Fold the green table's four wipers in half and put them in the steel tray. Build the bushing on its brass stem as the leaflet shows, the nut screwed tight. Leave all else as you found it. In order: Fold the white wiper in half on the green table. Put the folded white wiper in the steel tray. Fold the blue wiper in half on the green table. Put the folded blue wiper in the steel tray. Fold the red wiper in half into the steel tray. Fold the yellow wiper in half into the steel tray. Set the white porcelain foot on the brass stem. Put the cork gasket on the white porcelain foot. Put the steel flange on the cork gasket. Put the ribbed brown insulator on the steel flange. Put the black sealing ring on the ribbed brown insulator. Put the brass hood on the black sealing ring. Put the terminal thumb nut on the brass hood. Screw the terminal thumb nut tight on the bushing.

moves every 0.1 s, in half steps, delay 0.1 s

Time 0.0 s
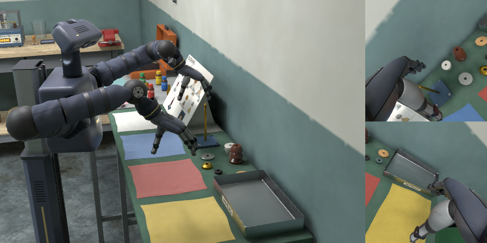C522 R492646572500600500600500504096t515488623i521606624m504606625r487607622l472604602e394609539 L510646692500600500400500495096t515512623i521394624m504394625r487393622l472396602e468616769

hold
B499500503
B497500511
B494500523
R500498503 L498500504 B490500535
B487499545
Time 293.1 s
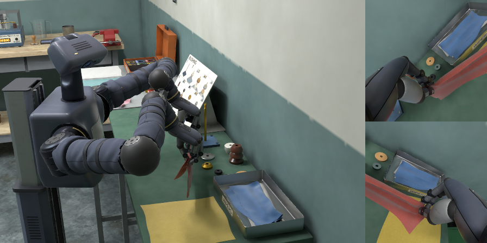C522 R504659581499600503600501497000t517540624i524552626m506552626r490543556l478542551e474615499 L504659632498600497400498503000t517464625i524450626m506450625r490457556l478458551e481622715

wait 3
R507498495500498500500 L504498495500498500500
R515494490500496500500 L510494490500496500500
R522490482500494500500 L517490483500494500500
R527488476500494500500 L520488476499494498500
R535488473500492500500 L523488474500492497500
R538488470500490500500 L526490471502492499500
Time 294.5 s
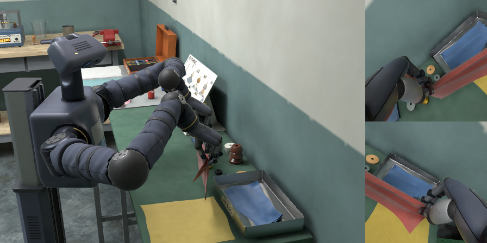C522 R519655570498600504600501509000t517540624i524552626m506552626r490543556l478542551e468620490 L515655621499600497400499491000t517463625i524450626m506450625r490457556l478458551e490618700

R541494471500492500500 L528494470500494500500
R540496469500494500500e491504491 L528498470500494500500
R540498469500494500500e491502491 L528500467500494500500
R540498469500494500500 L528500467500492500500
R541502468500494500500 L528500467499492498500
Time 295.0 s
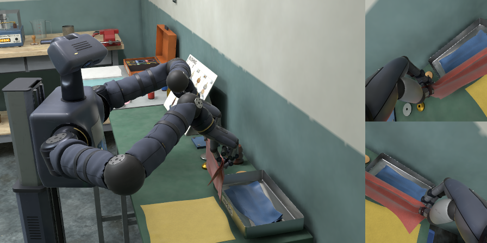C522 R530653562498600503599501515000t517540624i524552626m506552626r490543556l478542551e466622488 L522654612499600497401499485000t516463625i524450626m506450625r490457556l478458551e494617690

R542502470502494499500 L530500469499494498500
R539502472499494498500 L529502472500494500500
R535506477499494498500 L527508476
R533510481500494500500 L522512479500496500500
R527512486 L518512484499496498500e503498480
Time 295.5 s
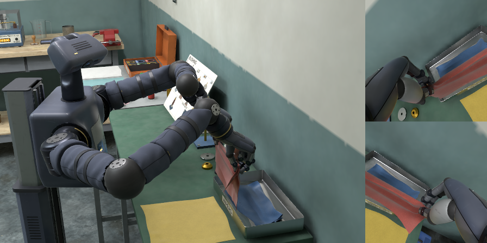C522 R540654555498600503598501521000t517540624i524552626m506552626r490543556l478542551e466624488 L529654605499600496402498479000t516463625i524450626m506450625r490457556l478458551e497617680

R517510490 L513510491
R507506495 L507506495
hold
R500500500
L498498501
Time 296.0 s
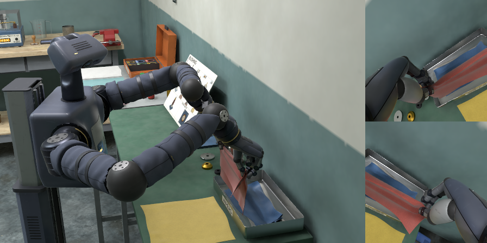C522 R545656552498600503597501523000t517540624i524552626m506552626r490543556l478542551e467626488 L533657601500600496403499477000t516463625i524450626m506450625r490457556l478458551e498617677

hold
hold
hold
L500498503
hold
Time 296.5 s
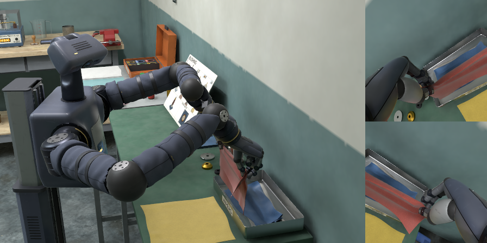C522 R545657552498600503597501523000t517540624i524552626m506552626r490543556l478542551e467626488 L533656601500600496403499477000t516463625i524450626m506450625r490457556l478458551e498617678

hold
hold
hold
hold
hold
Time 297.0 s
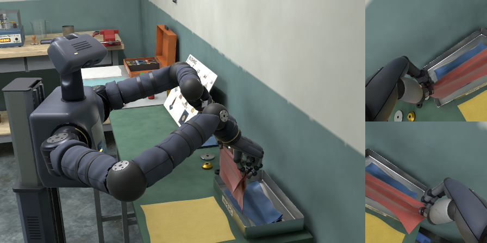C522 R545657552498600503597501523000t517540624i524552626m506552626r490543556l478542551e467626488 L533656602500600496403499477000t516463625i524450626m506450625r490457556l478458551e497617678

hold
hold
hold
hold
hold
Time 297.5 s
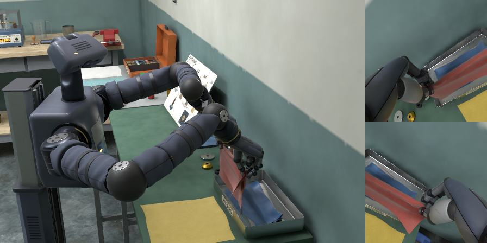C522 R545657552498600503597501523000t517540624i524552626m506552626r490543556l478542551e467626488 L533656602500600496403499477000t516463625i524450626m506450625r490457556l478458551e498617678

hold
hold
R503504500500498500500 L503504500
R506508501 L506510501500498500500
R508514501 L508516501
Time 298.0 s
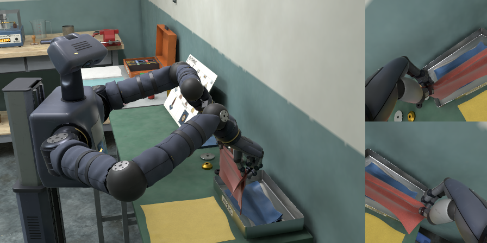C522 R545657552498600503597501523000t517540624i524552626m506552625r490543556l478542551e467626488 L533657602500600496403499477000t516463625i524450626m506450625r490457556l478458551e498617678

R510520500 L508520501
R507524500 L507524503
R503526500 L504526502
R500528500 L501528502
R500530500e498508497 L500528500
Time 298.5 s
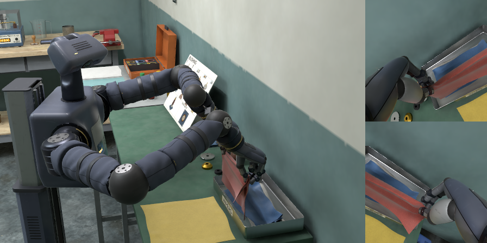C522 R547662552498600503597501523000t517540624i524552626m506552625r490543556l478542551e468628489 L535662602500600496403499476000t516463625i524450626m506450625r490457556l478458551e498621678

R503528500e499504498 L503530500
R508528501 L507530503501500502500
R511528502 L511528505
R511526502 L511526505
R512526503 L512526503
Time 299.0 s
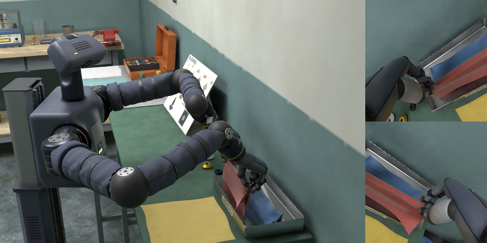C522 R548670552498600503597501523000t517540624i524552626m506552625r490543556l478542551e468631489 L536670602499600497403499477000t516463625i524450626m506450625r490457556l478458551e499625678

R512524503 L512524503
R512522503 L513524505
R512520503 L511522505
R510516503 L510514503
R506512501 L507508503
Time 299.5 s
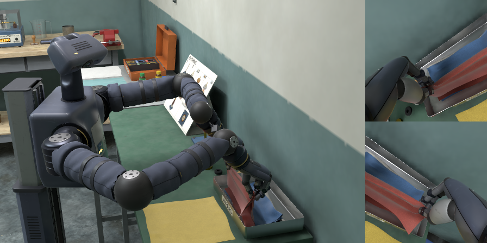C522 R552676553498600503597501523000t517540624i524552626m506552625r490543556l478542551e471633490 L540677603499600497403498477000t516463625i524450626m506450625r490457556l478458551e500629678

L503506500
hold
hold
hold
R503504500 L501502502
R506508501 L504508502
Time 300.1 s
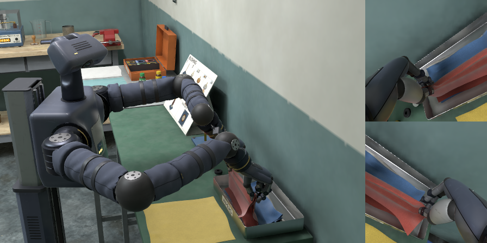C522 R553678554498600503597501523000t517540624i524552626m506552625r490543556l478542551e471634491 L541678603499600497403498476000t516463625i524450626m506450625r490457556l478458551e500630678

R510514503500500497500 L508514504500500497500e500500503
R512518503 L511516505
R514522502 L513518505
R514524502 L515522504
R517522503 L516524506
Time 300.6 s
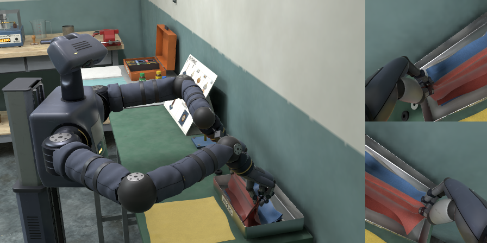C522 R555682554499600503597500523000t517540624i524552626m506552625r490543556l478542551e472636492 L543682604501600497403500477000t516463625i524450626m506450625r490457556l478458551e500631679

R518522504 L516524506
R518522504 L518522504
R518522504 L518522504
R520520503500500500500 L519522506
R518520504 L518520504
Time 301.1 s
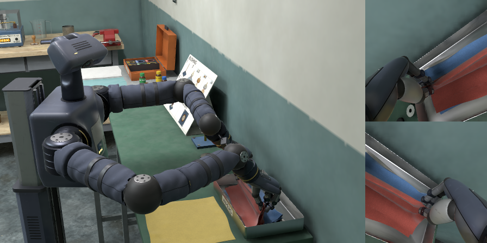C522 R560688555499600503597500523000t517540624i524552626m506552625r490543556l478542551e475639495 L548688605500600497403500476000t516463625i524450626m506450625r490457556l478458551e500634678

R518518504e512500513 L516518506
R517516503 L515516504e500506500
R511510502 L513512505
R508508501 L510508503
hold
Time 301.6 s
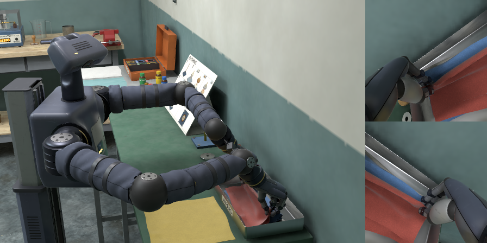C522 R564693556499600503597500524000t517540624i524552626m506552625r490543556l478542551e478640499 L553693606500600497403500476000t516463625i524450626m506450625r490457556l478458551e500637678

R503502500
R500500500
hold
hold
R499502498 L501502502
R499506498 L501506502498500501500
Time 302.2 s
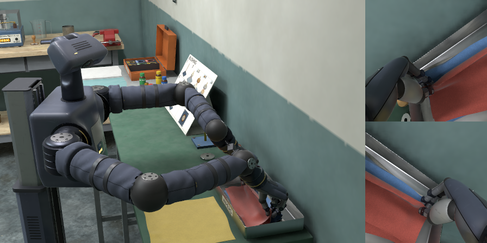C522 R565694557499600503597500523000t517540624i524552626m506552625r490543556l478542551e479640499 L553693606501600497403500477000t516463625i524450626m506450625r490457556l478458551e500637678

R500510500 L500510500
R500510500498500501500 L500510500
L500508500
R499502498
R499502498
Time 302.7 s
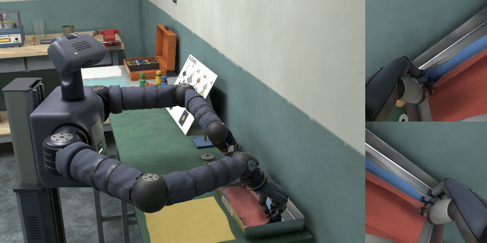C522 R565695557498600503597501523000t517540624i524552626m506552625r490543556l478542551e479641500 L553696606500600496403499477000t516463625i524450626m506450625r490457556l478458551e500639678

hold
Lt505456475
Rt503536480i495481490m498483489r500500501l500500501 Lt504461479i494519490m498516489r500500501l500501501
Rt500516492i498495496m499496495r500500503l501498503 Lt501480491i498502498m499502496r500502504l501502503
Rt498494499i500510499m500510499r500498508l501497505 Lt499503499i500489500m500488500r500503508l500501505
Rt498486501i500513500m500514500r500498508l500498504 Lt499511500i500485500m500484501r500502505l501502507
Rt497483502i500514500m501515501r500498506l500499503 Lt498514501i500485499m500484501
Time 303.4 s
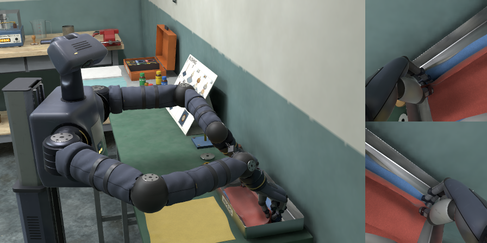C522 R565696556498600503597501523000t517541623i524555625m506555624r490542559l479540554e479641499 L553696606500600496403499477000t516461623i524445626m506446624r490459560l478460554e500639678

Rt498488502i500508500m500509501r500499503 Lt499511501i500490500m500491501r500500502
Rt500496500i500502500m500502500l501500502 Lt500504500i500497500m500498500l500500502
Rt500501500r500500501 Lt501500500i500501500r500500502l500500501
Rl500500502 Lt500499500r500500502
Rt500501500l500500502 Lm500501500r500500502
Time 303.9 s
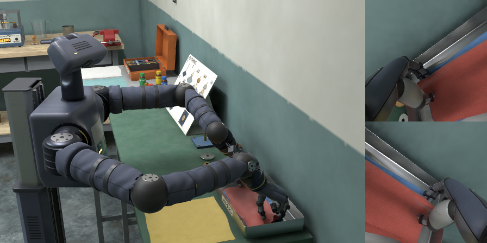C522 R565696556498600503597501523026t515526624i523567625m506567625r490540566l479539558e479641499 L553696606500600496403499477026t515474624i524433625m506433625r490460565l478461560e500639678

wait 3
R500496500 L500496500
R500490500 L500490500
R500484500 L500484500
R500480500501500502500 L500482500
R500478500 L500480500501502502500
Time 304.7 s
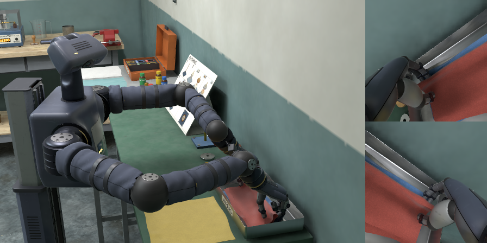C522 R565694556498600503597501523025t515527624i523567625m506567625r490540566l479539559e479640499 L553694606500600496403499477025t515473624i524433625m506433625r490460566l479461560e500638678

R501476502 L500478500
R501478502 L500478500
R500480500 L500478500
R500484500 L500484500
R500488500 L498488501
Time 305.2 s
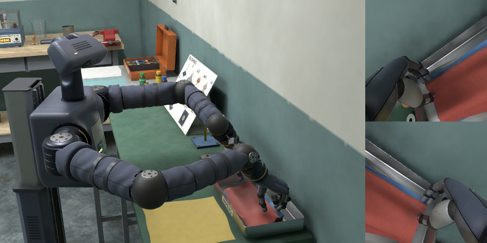C522 R565688556498600503597502524025t515527624i523567625m506567625r490540566l479539559e479638499 L553688606499600496403499478025t515473624i524433625m506433625r490460566l479461560e500635678

hold
hold
R498500501
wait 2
L500500500
hold
L502502499
hold
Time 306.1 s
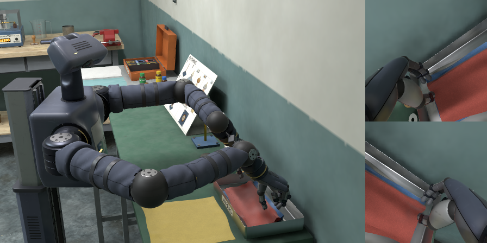C522 R565687557498600503597502524025t515527624i523567625m506567625r490540566l479539559e479637499 L553687606499600496403499477025t515473624i524433625m506433625r490460566l479461560e500634678

hold
hold
R493488500t500491500i500509500m500509500 L493486500t500509500i500491500m500491500e498486504
R484476499500502500500t500482500i500517500m500517500 L483474500t500517500i500483500m500483500e498476504
R474468499 L473466500498498501500t500516500i500484500m500484500e497478507
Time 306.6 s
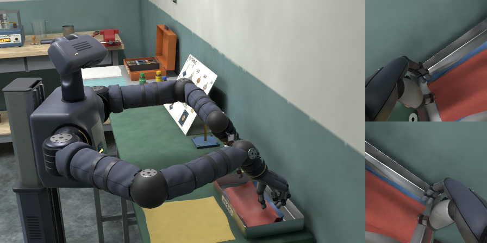C522 R564685556498600503597502523034t515523624i523571625m506572625r490540566l479539559e479637499 L553685606499600496403499477033t515477624i524429625m506429625r490460566l479461560e500634678

R464466498498500501500 L463466497500498503500
R455478495500500503500 L453476497500498503500
R451488493500498503500 L445488492500498503500t500502500
R447494488500498503500 L442494487500498503500
R442496485500498503500 L438496483500498503500
